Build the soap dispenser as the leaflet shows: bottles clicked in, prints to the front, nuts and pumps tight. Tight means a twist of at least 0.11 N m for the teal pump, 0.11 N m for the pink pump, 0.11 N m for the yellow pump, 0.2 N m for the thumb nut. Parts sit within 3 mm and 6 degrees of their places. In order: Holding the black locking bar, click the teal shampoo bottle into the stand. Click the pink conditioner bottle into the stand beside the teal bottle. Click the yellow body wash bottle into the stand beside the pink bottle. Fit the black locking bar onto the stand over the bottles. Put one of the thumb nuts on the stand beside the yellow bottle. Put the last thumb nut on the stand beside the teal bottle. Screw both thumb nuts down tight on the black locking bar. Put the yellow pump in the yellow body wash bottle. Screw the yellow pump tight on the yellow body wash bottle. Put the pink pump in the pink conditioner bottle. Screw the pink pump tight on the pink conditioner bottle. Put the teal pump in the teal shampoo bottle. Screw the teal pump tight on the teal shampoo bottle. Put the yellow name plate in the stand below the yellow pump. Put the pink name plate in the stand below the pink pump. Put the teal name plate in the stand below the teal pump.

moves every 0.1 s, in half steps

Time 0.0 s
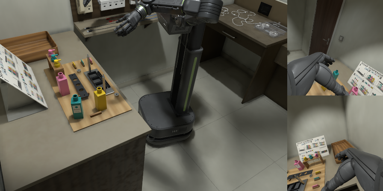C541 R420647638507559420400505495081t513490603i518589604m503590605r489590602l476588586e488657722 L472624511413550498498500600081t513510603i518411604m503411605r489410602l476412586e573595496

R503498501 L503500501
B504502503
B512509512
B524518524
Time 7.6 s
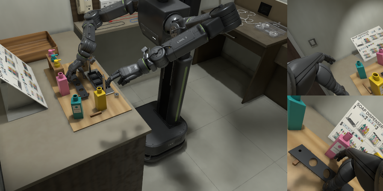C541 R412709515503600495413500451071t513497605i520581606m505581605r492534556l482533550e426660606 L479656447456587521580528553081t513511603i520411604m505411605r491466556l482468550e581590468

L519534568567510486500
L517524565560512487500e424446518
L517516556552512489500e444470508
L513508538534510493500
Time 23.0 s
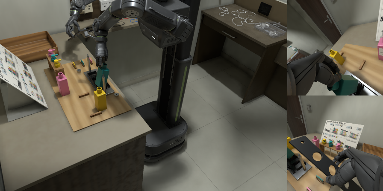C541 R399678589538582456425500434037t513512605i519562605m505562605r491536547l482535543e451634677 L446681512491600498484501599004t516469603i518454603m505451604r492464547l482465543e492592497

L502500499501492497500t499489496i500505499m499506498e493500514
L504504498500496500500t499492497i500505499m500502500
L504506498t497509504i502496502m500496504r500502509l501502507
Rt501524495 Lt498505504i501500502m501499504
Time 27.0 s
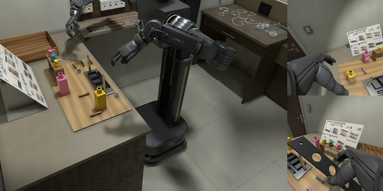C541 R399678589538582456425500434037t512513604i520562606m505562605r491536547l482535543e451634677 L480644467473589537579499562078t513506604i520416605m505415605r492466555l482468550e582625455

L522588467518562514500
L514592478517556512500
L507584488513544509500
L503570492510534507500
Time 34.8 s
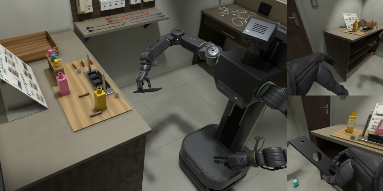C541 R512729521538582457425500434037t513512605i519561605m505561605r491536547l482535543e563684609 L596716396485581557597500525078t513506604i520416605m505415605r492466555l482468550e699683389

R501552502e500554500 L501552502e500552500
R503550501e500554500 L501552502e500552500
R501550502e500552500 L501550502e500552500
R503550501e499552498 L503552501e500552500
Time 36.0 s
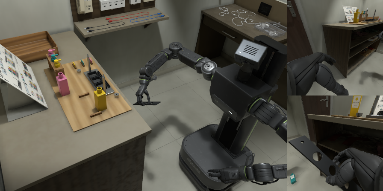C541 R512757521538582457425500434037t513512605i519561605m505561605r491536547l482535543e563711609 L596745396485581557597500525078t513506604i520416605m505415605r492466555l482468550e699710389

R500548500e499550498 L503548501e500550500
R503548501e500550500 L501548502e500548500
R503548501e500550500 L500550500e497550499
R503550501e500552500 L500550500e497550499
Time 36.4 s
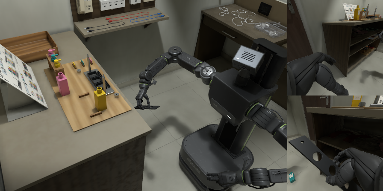C541 R512766521538582457425500434037t513512605i519561605m505561605r491536547l482535543e563720609 L596753396485581557597500525078t513506604i520416605m505415605r492466555l482468550e699719389

R500550500e499552498 L502552499e500552500
R500548500e499552498 L503550501e500550500
R500542500e500550500 L503544501e500550500
R501536502e500548500 L501536502e499548498
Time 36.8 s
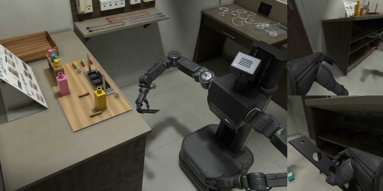C541 R512773521538582457425500434037t513512605i519561605m505561605r491536547l482535543e563729609 L596761396485581557597500525078t513506604i520416605m505415605r492466555l482468550e699728389

R501528502e500538500 L500526500e499538498
R501518502e500526500 L500518500e499526498
R502510499t500524494i500489498m500488495 L503510501
L503506501
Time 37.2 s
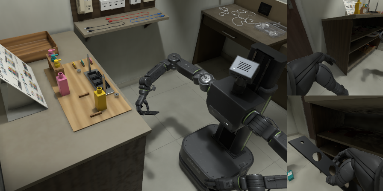C541 R512777521538582457425500434037t512512604i520561605m505561605r491536547l482535543e563734609 L596765396485581557597500525078t513506604i520416605m505415605r492466555l482468550e699733389

hold
R501500502
R501500502
hold
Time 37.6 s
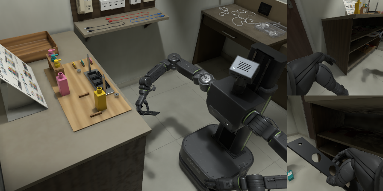C541 R512777521538582457425500434037t511512604i520561605m506562605r491536547l482535543e563734609 L596765396485581557597500525078t513506604i520416605m505415605r492466555l482468550e699733389

Rt503524495i499490498
hold
R500506500e500510500 L501506502e499506498
R500518500e500520500 L501518502e499518498
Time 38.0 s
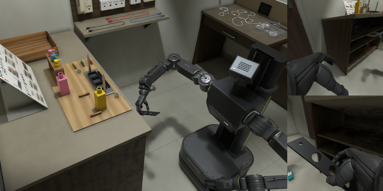C541 R512778521538582457425500434037t512512604i520561605m506561604r491536547l482535543e563734609 L596765396485581557597500525078t513506604i520416605m505415605r492466555l482468550e699733389

R500532500e500536500 L500532500e499532498
R500544500e500546500 L500546500e500544500
R503558501e500552500 L502558499e500552500
R503562501t503524495e499554498 L503562501e500554500
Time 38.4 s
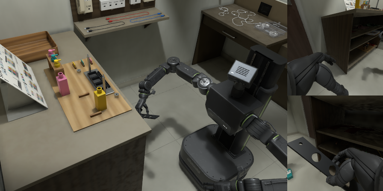C541 R512785521538582457425500434037t512512604i520561605m506561604r491536547l482535543e563741609 L596773396485581557597500525078t513506604i520416605m505415605r492466555l482468550e699740389

R503558501e499554498 L501558502e500552500
R501554502e499552498 L501554502e500552500
R500552500e499552498 L500552500e499550498
R500548500e500552500 L500548500e500550500
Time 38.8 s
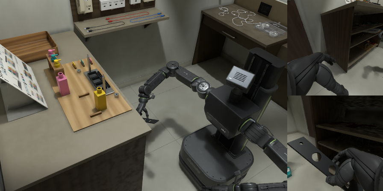C541 R512797521538582457425500434037t513512604i520561605m506561604r491536547l482535543e563750609 L596784396485581557597500525078t513506604i520416605m505415605r492466555l482468550e699749389

R502548499e500552500 L502548499e500550500
R503548501e500552500 L503548501e500550500
R501550502e500550500 L503550501e500550500
R501550502e500550500 L500550500e500550500
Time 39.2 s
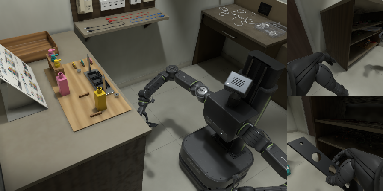C541 R512804521538582457425500434037t513512604i520561605m506561604r491536547l482535543e563759609 L596792396485581557597500525078t513506604i520416605m505415605r492466555l482468550e699758389

R500550500e499552498 L500550500e499550498
R500550500e500552500 L500550500e499550498
R500548500e500550500 L501548502e500550500
R500546500e500550500 L501546502e500550500
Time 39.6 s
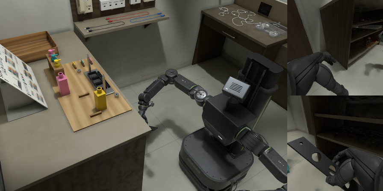C541 R512814521538582457425500434037t513512604i520561605m506561604r491536547l482535543e563768609 L596801396485581557597500525078t513506604i520416605m505415605r492466555l482468550e699767389

R503542501e500550500 L501544502e500550500
R503536501t503525494i498489497m499488496e501548502 L502538499e500550500
R501522502e501534502 L502524499e500534500
R500510500
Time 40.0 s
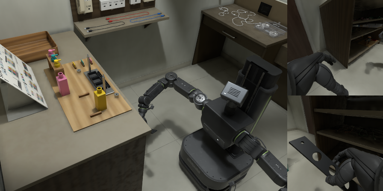C541 R512820521538582457425500434037t514512604i519561605m505561604r491536547l482535543e563776609 L596807396485581557597500525078t513506604i520416605m505415605r492466555l482468550e699775389

hold
hold
Rt501524495
hold
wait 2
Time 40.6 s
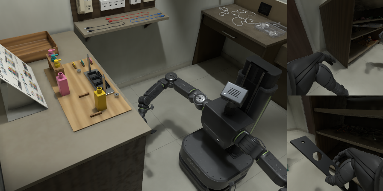C541 R512820521538582457425500434037t514512605i519561605m505561604r491536547l482535543e563777609 L596807396485581557597500525078t513506604i520416605m505415605r492466555l482468550e699776389

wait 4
Rt500525495i500489498 L500518500t500499500i500501500m500501500
L502538499498500501500
L503570496497500499500
L502594495495500498500
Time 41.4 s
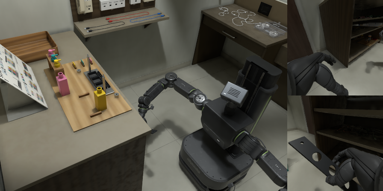C541 R512820521538582457425500434037t513512605i520561605m505561604r491536547l482535543e563777609 L596811396485581557597500525076t513505605i520417605m505416605r492466555l482468550e699776389

L502616495495500498500
L504626494493500499500
Re498500501 L504632494493500499500e469508486
L506634493493500499500e460514486
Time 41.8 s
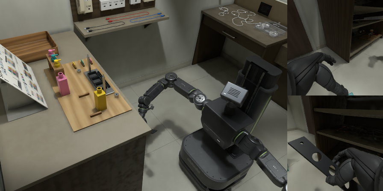C541 R512820521538582457425500434037t513512605i520561605m505561604r491536547l482535543e563777609 L596834395486583554597500525076t513505604i520417605m505416605r492466555l482468550e695776387

L504636494493500499500e453522484
L503634492493500499500
L503634492493500499500
L504634494493500499500
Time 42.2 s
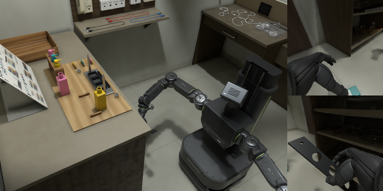C541 R512820521538582457425500434037t513512605i520561605m505561604r491536547l482535543e563777609 L597858393487585551597500524076t513505604i520417605m505416605r492466555l482468550e686780384

L503636496e455576499
L503636496495500498500e464592508
L504634498e471604518
L504628498e478608528
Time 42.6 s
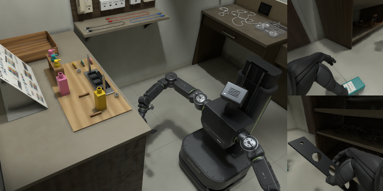C541 R512820521538582457425500434037t513512605i520561605m505561604r491536547l482535543e563777609 L597878393488586550597500524076t513505604i520417605m505416605r492466555l482468550e679795385

L504614498e483602534
L503596501e487590537
Rm500489497 L503568501
L503544501
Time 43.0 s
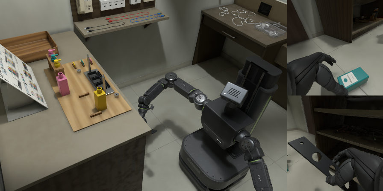C541 R512820521538582457425500434037t513512605i520561605m505561604r491536547l482535543e563777609 L597897392488586549597500524076t513505604i520417605m505416605r492466555l482468550e676811391

L500522500
L500510500
hold
hold
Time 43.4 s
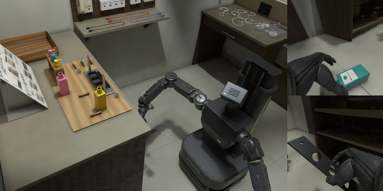C541 R512820521538582457425500434037t513512605i520562605m505562605r491536547l482535543e563777609 L597902392488586549597500524076t513505604i520417605m505416605r492466555l482468550e675813392

hold
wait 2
L499498498
hold
L499498498
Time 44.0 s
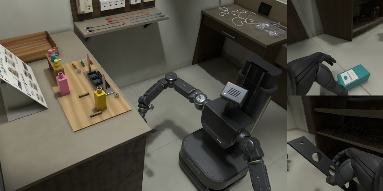C541 R512820521538582457425500434037t513512605i520562605m505562605r491536547l482535543e563777609 L597902392488587549597500524076t513505604i520417605m505416605r492466555l482468550e675813392

hold
hold
L498518505t500495500i500505500m500505500
L496540511498500501500e492542526
L495562518t500495500m500505500e488564541
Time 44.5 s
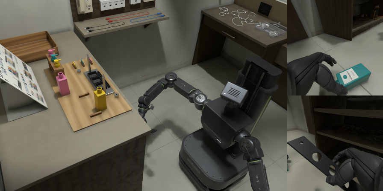C541 R512820521538582457425500434037t513512605i520562605m505562605r491536547l482535543e563777609 L597906393488587548597500524067t513500605i520421605m505420605r492466555l482468550e674816393

L497570521t500496500i500504500m500505500
L498564519t500495500i500504500m500505500
L498550514i500505500m500505500
L499530507t500495500i500504500m500505500
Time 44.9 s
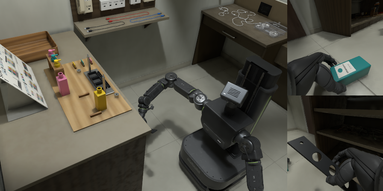C541 R512820521538582457425500434037t513512605i520562605m505562605r491536547l482535543e563777609 L596915396488587548597500524058t513496605i520425605m505425605r492466555l482468550e671826400

L500514504t500496500i500505500m500505500
Lt500496500i500505500m500505500
Lt500496500i500505500m500505500
Rt503524494 Lt500496500i500505500m500505500
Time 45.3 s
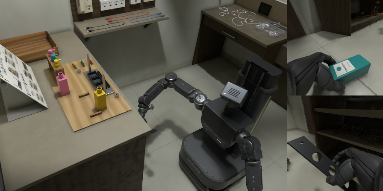C541 R512820521538582457425500434037t513512605i520562605m505562605r491536547l482535543e563777609 L596917396488587548597500524047t513491605i520432605m505432605r492466555l482468550e670827402

Lt500496500i500505500m500505500
Lt500496500i500505500m500505500
Lt499500500i500501500m501500500
Lt500489499i500504499m500504499r500500499l500499500
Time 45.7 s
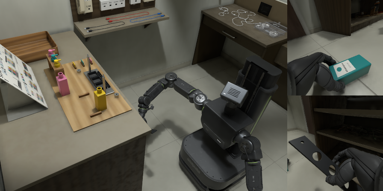C541 R512820521538582457425500434037t514513605i520562605m505562605r491536547l482535543e563777609 L596917396488587548597500524044t513491605i520434606m505434606r492466555l482468550e670827402

Lt501479496i499509498m500508497r500500498l501499498
Lt502471493i499513497m499513496
Li499513498r500500497
Lt502472493i499515497m500515496l500500498
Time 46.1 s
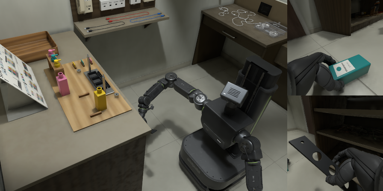C541 R512820521538582457425500434037t514513604i520562605m505562605r491536547l482535543e563777609 L596917396488587548597500524040t513488604i520435605m505435605r492466553l483467548e670827402

Lm500515496r500500498l500500498
L500492500r500500498
L500482500r500500498l500500498
L499462498
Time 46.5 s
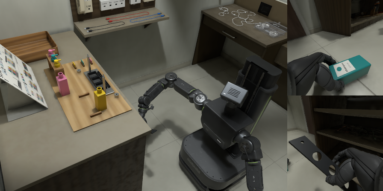C541 R512820521538582457425500434037t514513604i520562605m505562605r491536547l482535543e563777609 L596916396488587548597500524040t513488605i520435605m505435605r492466551l482467546e671827401

L500440500t503472493r500500498l500500498
L498418501498502501500
L495400504496504500500
L491388509490508498500r500499499l500499499e518402445
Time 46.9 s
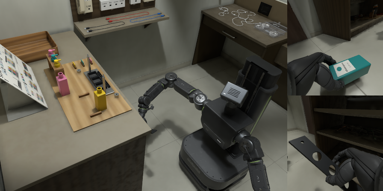C541 R512820521538582457425500434037t514513604i520562605m505562605r491536547l482535543e563777609 L596904396488588547597500523040t513488605i520435605m505435605r492467549l482467544e676817394

L488384512488512497500e508392446
L486384518480518496500
Rt501524494i498488497m500488496 L482384522476522496500
L477384526470528497500r499499499l500499499
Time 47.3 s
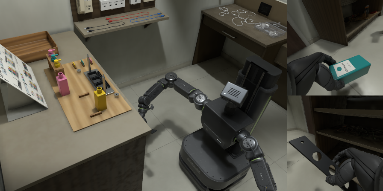C541 R512820521538582457425500434037t514513604i520562605m505562605r491536547l482535543e563777609 L593884399494593537599500514040t513488605i520435605m505435605r492466548l482466543e677798385

L472386531463532497500
L468388535458536500500
L464390537453540502500
L463392539450542506500
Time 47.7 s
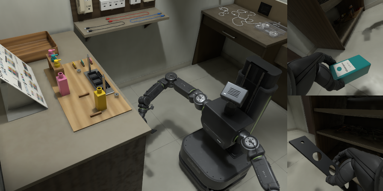C541 R512820521538582457425500434037t513513604i519562605m505562605r491536547l482535543e563777609 L588863405500599511599501490040t513488605i520435605m505435605r491465547l482465542e676788383

L463392539449542509500
L464394541450542510500
L466394540451542514500
L468396539452544516500
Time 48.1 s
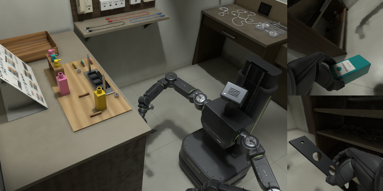C541 R512820521538582457425500434037t513513604i519562605m505562605r491536547l482535543e563777609 L581845411492598482594501465040t513488605i520435605m505435605r491465547l482465542e673784382

L468396539454544519500
L468396539456542523500
L470398540457542527500
Rt500524495 L469398539459542530500e483470497
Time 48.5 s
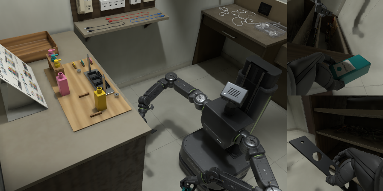C541 R512820521538582457425500434037t513513604i519562605m505562605r491536547l482535543e563777609 L575826417472587461582501442040t513488605i520435605m505435605r491465547l482465542e669780381

L470398536460542532500
L472402535464540532500
L475410532469538532500
L478422528474534530500
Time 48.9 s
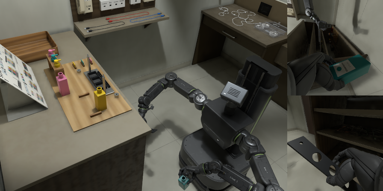C541 R512820521538582457425500434037t512512604i519561605m505562605r491536547l482535543e563776609 L569809422446570454565501424040t514488605i520435605m505435605r491465547l482465542e667775381

L480432523478530528500
L484446518482524524500
L489456514487518519500
Rt503524494i500489498 L493470510493514512500
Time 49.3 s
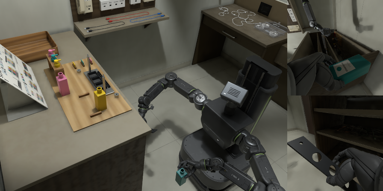C541 R512820521538582457425500434037t512512604i519561605m505562605r491536547l482535543e563776609 L566800426431557456554500416040t514488605i520435605m505435605r491465547l482465542e668773381

L496480506495508509500
L497488504
L498494501499502503500
hold
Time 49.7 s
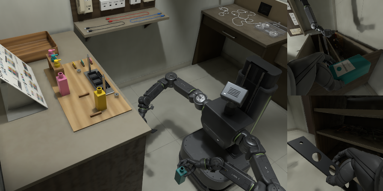C541 R512820521538582457425500434037t512513604i520562605m506562605r491536547l482535543e563776609 L565798426428555457552500414040t514488605i520435605m505435605r491465547l482465542e668773381

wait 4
L503498501
Rt503524495
L503500501
L503500501
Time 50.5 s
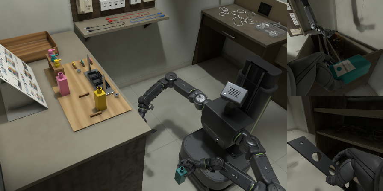C541 R512820521538582457425500434037t513512604i520562605m506562605r491536547l482535543e563776609 L565798426428555457551501414040t514488605i520435605m505435605r491465547l482465542e668773381

hold
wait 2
R500496500 L502496499
R500492500 L502492499
R500484500e500488500 L502486499e500482500
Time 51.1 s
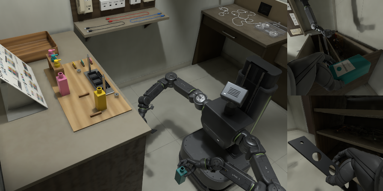C541 R512820521538582457425500434037t513512604i520562605m506562605r491536547l482535543e563776609 L566798426428555457551501414040t514488605i520435605m505435605r491465547l482465542e668773381

R503476501e500478500 L500478500e498474501
R503468501e500468500 L501470502e498466501
R503462501e500462500 L503462501e498462501
R500454500e499456498 L503454501e500456500
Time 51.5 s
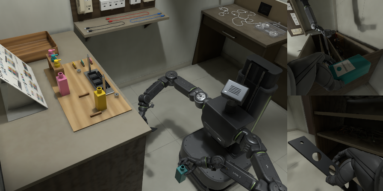C541 R512815521538582457425500434037t513512604i520562605m506562605r491536547l482535543e563772609 L566793426428555457551501414040t514488605i520435605m505435605r491465547l482465542e668768381

R500446500e499452498 L502446499e500450500
R500440500e500450500 L500440500e498446501
R502438499e500450500 L500438500e498446501
R502442499e500450500 L502444499e498448501
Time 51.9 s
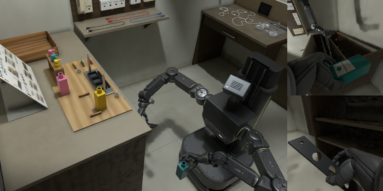C541 R512806521538582457425500434037t513512604i520562605m506562605r491536547l482535543e563763609 L565783426428555457551501414040t514488605i520435605m505435605r491465547l482465542e668759381

R502444499e500450500 L502446499e500448500
R501446502e500450500 L502448499e500450500
R501450502e500452500 L503450501e498452501
R501450502e500452500 L503450501e498452501
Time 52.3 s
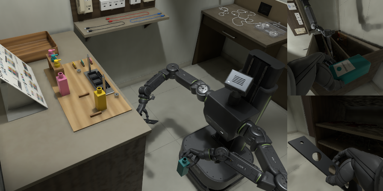C541 R512796521538582457425500434037t513512604i520562605m506562605r491536547l482535543e564755609 L566774426428555457551501414040t514488605i520435605m505435605r491465547l482465542e668750381

R500452500e499452498 L501452502e498452501
R502448499e499450498 L500450500e498450501
R502450499e499450498 L500450500e498450501
R502450499e499450498 L502450499e500450500
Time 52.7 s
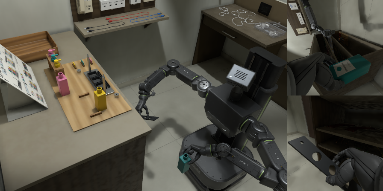C541 R512788521538582457425500434037t513512604i520562605m506562605r491536547l482535543e563746609 L565766426428555457551501414040t514488605i520435605m505435605r491465547l482465542e668741381

R500446500e499450498 L503448501e500450500
R500446500e499450498 L503448501e500450500
R503446501e500450500 L503448501e500450500
R503450501e500450500 L502448499e500450500
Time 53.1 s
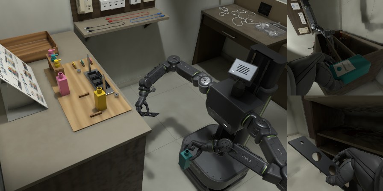C541 R512779521538582457425500434037t513512604i520562605m506562605r491536547l482535543e563737609 L566757426428555457551501414040t514488605i520435605m505435605r491465547l482465542e668732381

R503450501e500450500 L502450499e500450500
R500450500e499450498 L502448499e498450501
R500448500e499450498 L502450499e498450501
R502448499e499450498 L503448501e498450501
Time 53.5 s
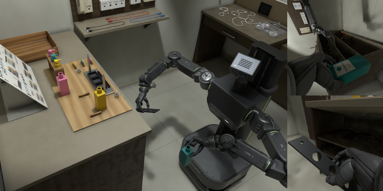C541 R512771521538582457425500434037t513512604i520562605m506562605r491536547l482535543e563728609 L566748426428555457551501414040t514488605i520435605m505435605r491465547l482465542e668724381

R502444499e500450500 L501446502e498448501
R503448501e500450500 L501450502e498450501
R501446502e500450500 L502448499e498450501
R502448499e499450498 L502448499e500450500
